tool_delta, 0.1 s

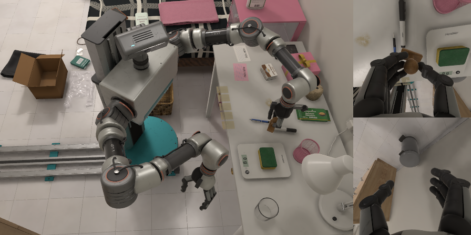R 90 1109 316, -26 89 -38, 82 0 -58, 80, tips 0 -50 145, 23 48 146, 0 48 147, -23 48 146. L 463 1085 650, 0 100 0, -16 0 -99, 24, tips 0 20 145, 23 -17 146, 0 -22 147, -23 -17 146. Base. Camera 1215, 2 85 52, 100 -2 0

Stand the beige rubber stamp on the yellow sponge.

R500500500500500500499t500499499i500500500m500500500r500501500 L500500500500500500485t500498499i500499500m500504499r500499500 B500499465
